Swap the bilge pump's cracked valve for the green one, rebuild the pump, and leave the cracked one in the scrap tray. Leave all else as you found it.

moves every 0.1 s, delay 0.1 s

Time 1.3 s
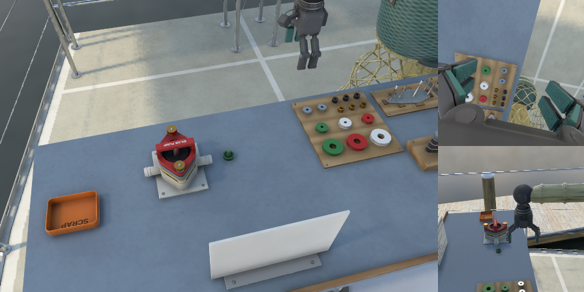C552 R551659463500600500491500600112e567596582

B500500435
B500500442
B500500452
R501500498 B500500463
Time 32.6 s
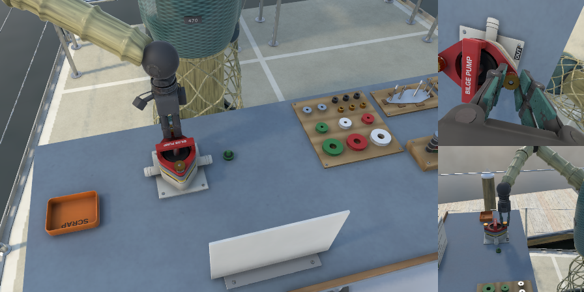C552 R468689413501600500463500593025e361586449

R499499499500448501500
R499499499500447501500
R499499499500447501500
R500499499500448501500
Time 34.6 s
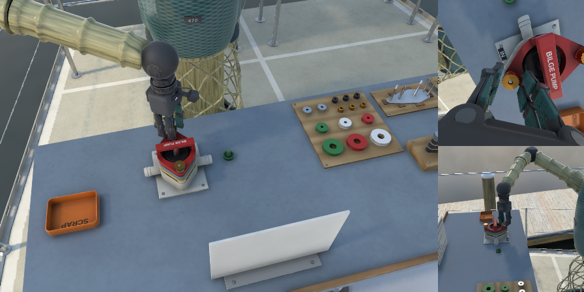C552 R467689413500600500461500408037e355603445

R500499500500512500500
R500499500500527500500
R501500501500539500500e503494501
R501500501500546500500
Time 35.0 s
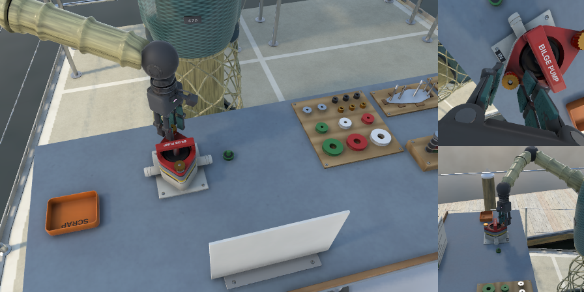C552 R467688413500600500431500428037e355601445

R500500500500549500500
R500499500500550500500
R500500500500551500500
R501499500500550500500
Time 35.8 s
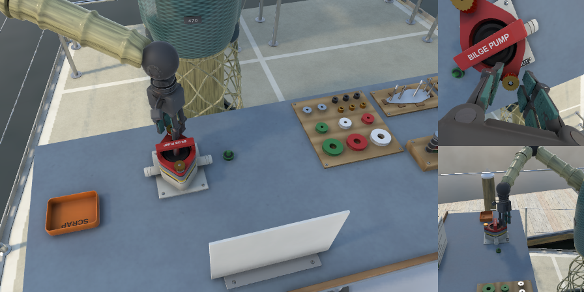C552 R467688413500600500425500566037e360589448

R501500500500553500500e506487504
R500499500500553500500
R500500500500553500500
R501499501499553500500
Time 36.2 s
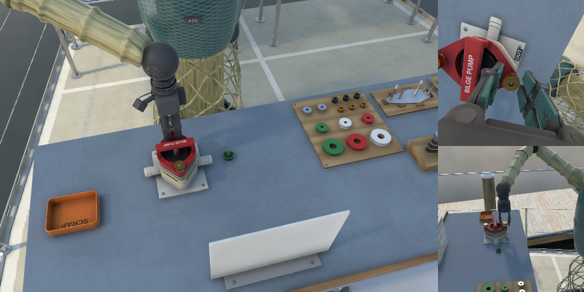C552 R467688413500600501497499600037e364582450

R501500501499552500500
R500499500500553500500
R500499500500553500500
R500500500500553500500
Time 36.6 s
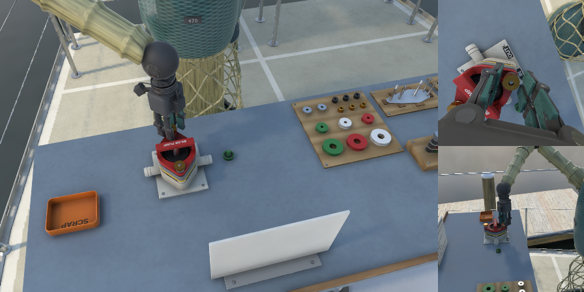C552 R467688413500600500570500572037e369573453

R501500501500552500500
R500499500500552500500
R500499500500553500500
R500500500499553500500
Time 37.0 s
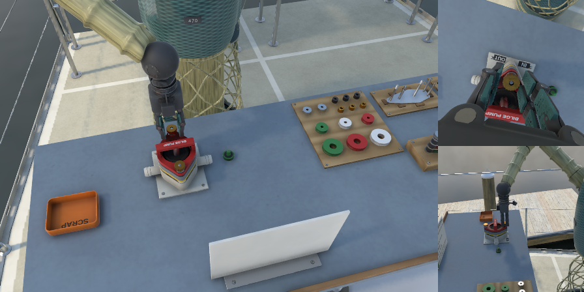C552 R467688413500600500600500500037e377564457

R501500501500553500500
R501499501500553500500
R500499500500549501500e532474513
R500500500500544501500
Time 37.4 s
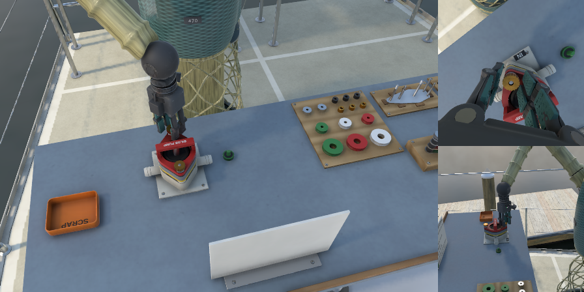C552 R467688413500600500571500429037e390553462

R501500500500532500500
R500500500500515500500
hold
hold
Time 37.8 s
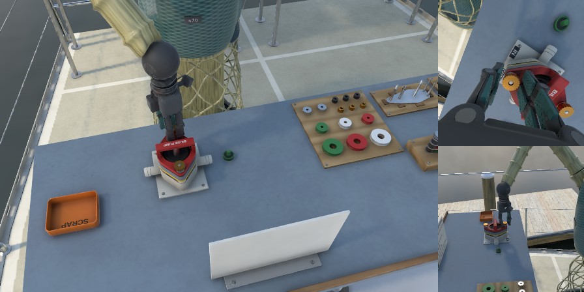C552 R467689413500600500546500411037e395549464

R501499500500499500463
hold
R500500500
hold
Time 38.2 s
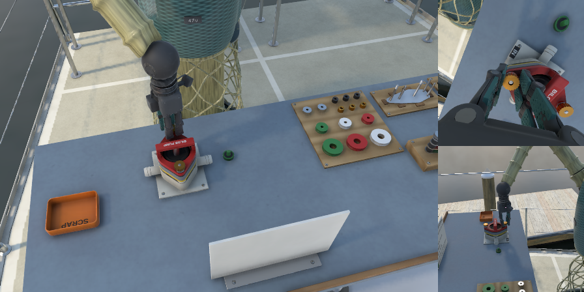C552 R468688413500600500547500412025e395549464

hold
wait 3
R500500500500485500500
R500500500500468500500
R500500500500457500500
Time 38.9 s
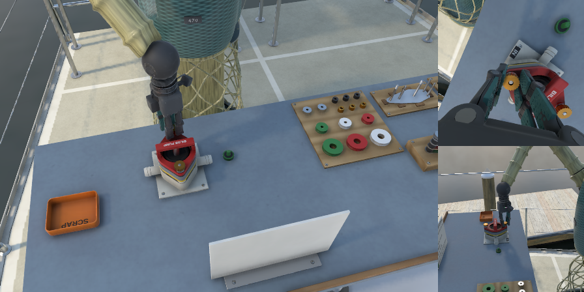C552 R468688413500600500561500421025e391552462

R500500500500450500500
R500500500500447500500
R500500500500447500500
R500500500500447500500
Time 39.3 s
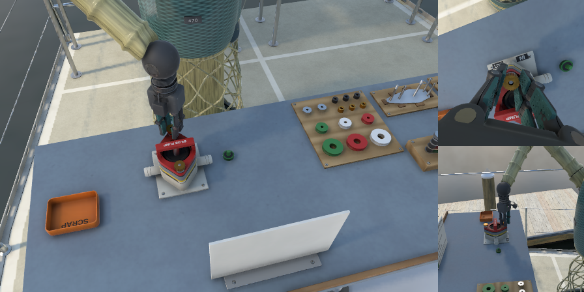C552 R468688413500600500599500483025e378563457

R500500500500447500500
R500500500500448500500
R500500500500447500500
R500500500500447500500
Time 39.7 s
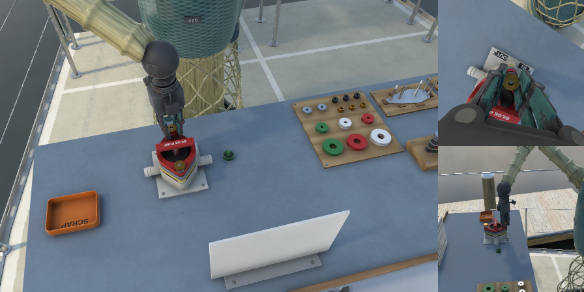C552 R468688413500600500581500559025e369574453

R500500500501447500500
R500500500500447500500
R500500500500447500500
R500500500500447500500
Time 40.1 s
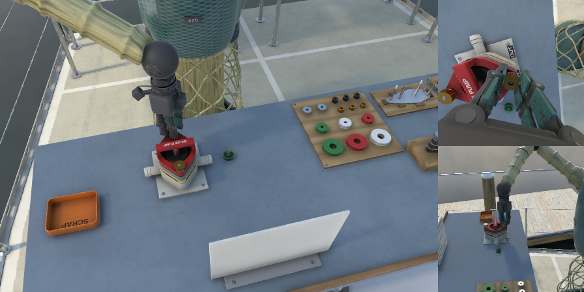C552 R468688413501600500512500599025e363583450

R500500500500447501500
R500500500500447501500
R500500500500448500500
R500500500500448500500
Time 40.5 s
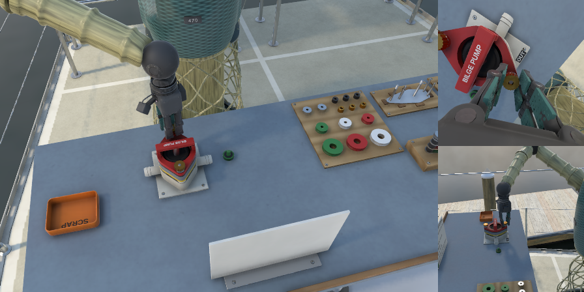C552 R468688413500600500437500578025e359590448

R500500500500448500500
R500500500500448501500
R500500500500449501500
R500500500500449500500
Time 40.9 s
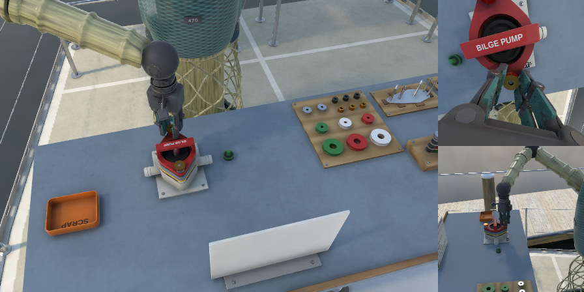C552 R468688413500600500401500510025e357596446

R500500500500449500500
R500500500500450501500
R500500500500450501500
R500500500500454500500
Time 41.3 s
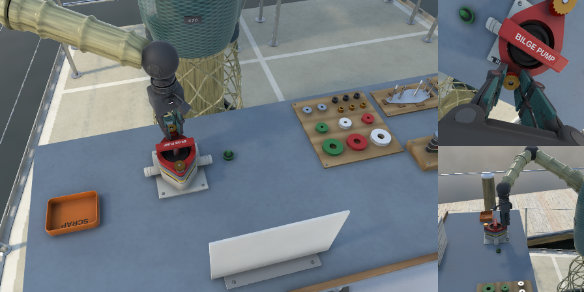C552 R468688413500600500421500438025e355601445

R500500500500459500500
R500500500500473501500
hold
R500500500500498500500
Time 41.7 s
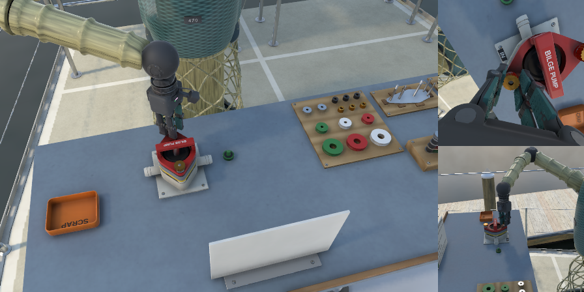C552 R468688413500600500461500408025e355603444

hold
hold
R500500500500500500512
hold
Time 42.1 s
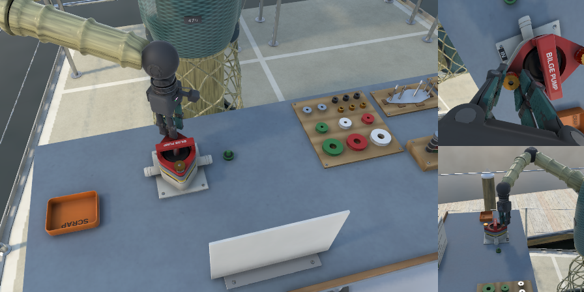C552 R468688413500600500462501408025e354604444

R500500500
hold
R501499500500501501500
R501499500500512501500
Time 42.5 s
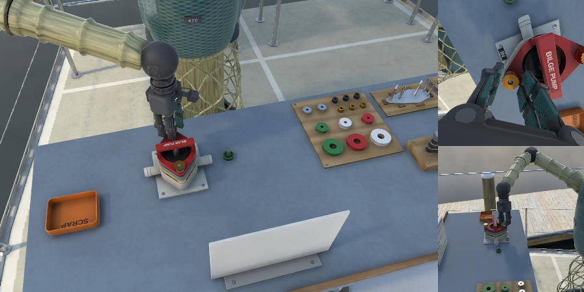C552 R467688413500600500461500408037e355603444

R501500501499527500500
R500500501499539500500
R500500500500546500500e501494502
R500500500500549500500
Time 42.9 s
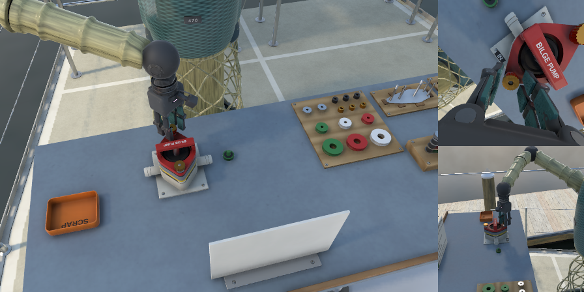C552 R467688413499600500425500434037e356600445

R500500500500551500500
R501499500500552499500
R501499501500553500500
R500500501500553500500
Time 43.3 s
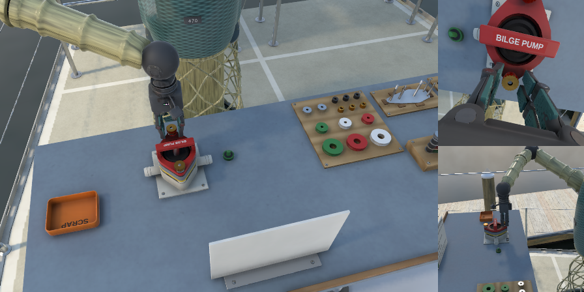C552 R468688413500600500400500506037e358595446

R500500500500553500500
R500499500500553500500
R500499500500552500500
R501500500500553500500
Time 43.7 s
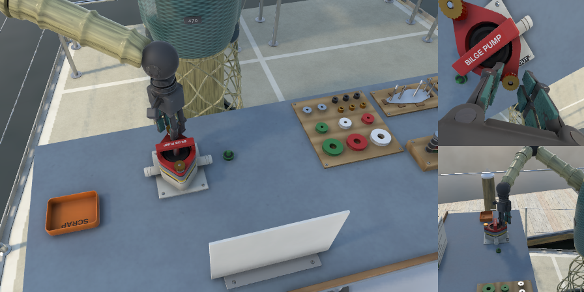C552 R467688413500600500435500576037e360588448

R501500500500552500500
R500499500499552500500
R500499501499552500500
R501500501500553500500
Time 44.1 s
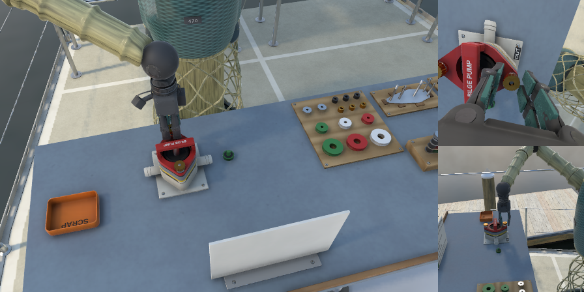C552 R467688413500600500509500600037e365580451

R501500500500553500500e511484505
R500499500500552500500
R500500500500553500500
R500499500500552500500
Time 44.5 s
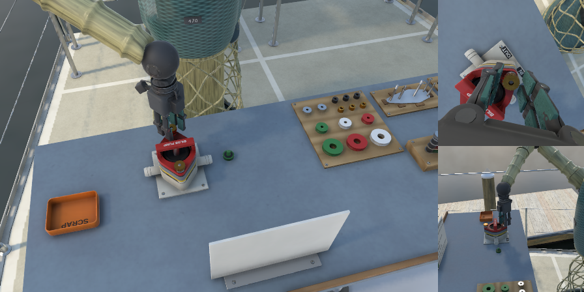C552 R467688413500600500578500562037e370572453

R501500500500552500500
R500500500500552500500
R500499501500552500500
R501499501500553500500
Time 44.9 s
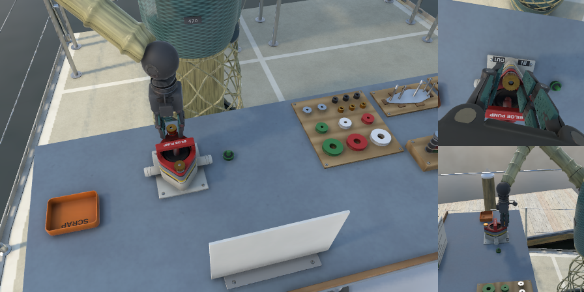C552 R467688413500600500599500488037e379562458

R501499501500553500500e531472513
R500500500500548501500
R500500500500541501500
R500500500500528500500
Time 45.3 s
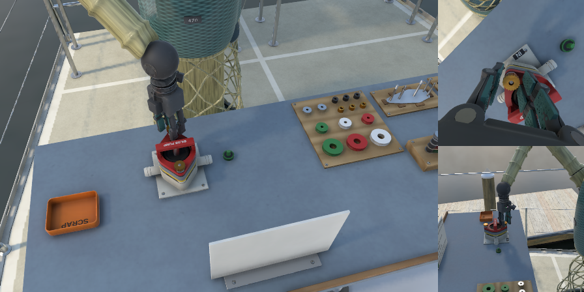C552 R467688413500600500563500423037e391552463

R500499500499512500500
hold
R500500500500499500463
hold
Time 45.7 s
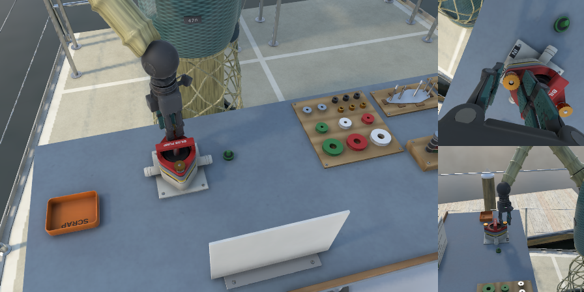C552 R467688413500600499548500413037e393550464

R500500500
hold
hold
hold
R500499500500485500500
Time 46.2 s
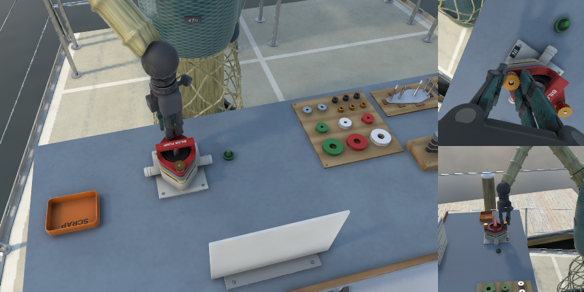C552 R467688413500600500549500413025e393550464

R500499500500468500500
R500499500500457500500
R500499500500451500500
R500499500501448500500
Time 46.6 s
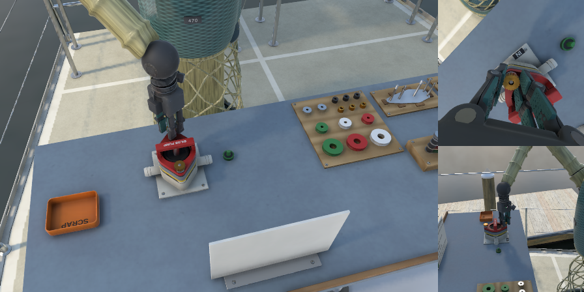C552 R467688413500600499585500448025e383558459

R500499500501448500500
R500498501500448500500
R500498501500448500500
R500498501501447500500
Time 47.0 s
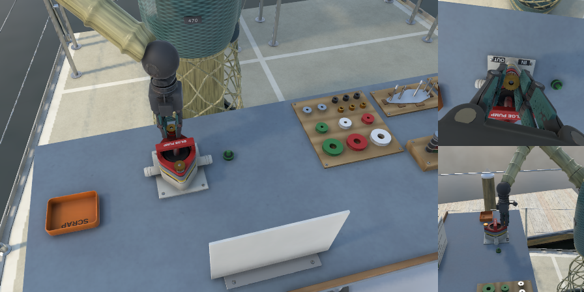C552 R468688413500600499597500525025e372569454

R500498501501448500500
R500498500500448500500
R500497500500447500500
R499497500500447500500
